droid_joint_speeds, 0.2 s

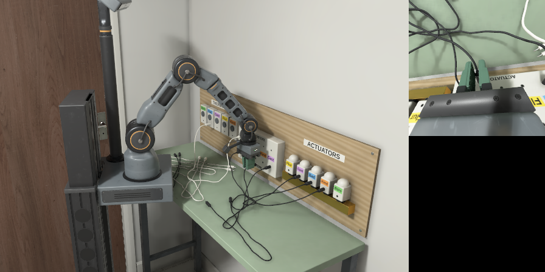R joints -3 29 110 2 38 -24, 502 28 119, 5 2 -100, -43 90 0, 11. Torso joints 576. Base. Camera 158 -1516 837, 10 93 -35, 99 -10 0

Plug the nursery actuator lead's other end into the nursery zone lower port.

[-0.06, 0.17, -0.28, -0.01, 0.12, 0.07, 1.00, 0.000, 0.000, 0.000, 0.00]
